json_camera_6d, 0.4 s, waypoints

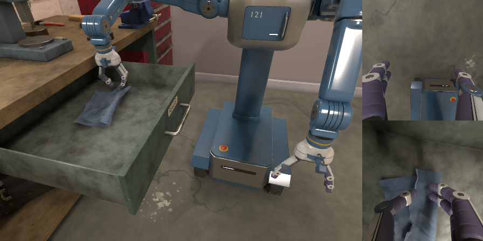R -269 -153 900, 7 71 70, 100 -1 -10, 22, tips 0 -20 145, 12 19 146, -12 19 146. L 366 181 661, 1 83 55, -95 -16 25, 126, tips 0 75 145, 12 -74 147, -12 -74 147. Camera 1085, -3 -81 -59
{"right": {"position": [-0.269, -0.153, 0.900], "rotation": [0.062, -0.702, 0.710, 0.995, -0.009, -0.096], "gripper": 0.022, "thumb": [0.000, -0.020, 0.145], "index": [0.012, 0.019, 0.146], "middle": [-0.012, 0.019, 0.146]}, "left": {"position": [0.366, 0.181, 0.661], "rotation": [-0.297, 0.530, -0.794, -0.955, -0.159, 0.250], "gripper": 0.126, "thumb": [0.000, 0.075, 0.145], "index": [0.012, -0.074, 0.147], "middle": [-0.012, -0.074, 0.147]}}

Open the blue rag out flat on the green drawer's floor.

{"right": {"position": [-0.268, -0.156, 0.895], "rotation": [0.062, -0.703, 0.709, 0.995, -0.009, -0.096], "gripper": 0.029, "thumb": [0.000, -0.027, 0.145], "index": [0.012, 0.025, 0.146], "middle": [-0.012, 0.025, 0.146]}, "left": {"position": [0.367, 0.181, 0.661], "rotation": [-0.296, 0.530, -0.795, -0.955, -0.158, 0.251], "gripper": 0.126, "thumb": [0.000, 0.075, 0.145], "index": [0.012, -0.074, 0.147], "middle": [-0.012, -0.074, 0.147]}}
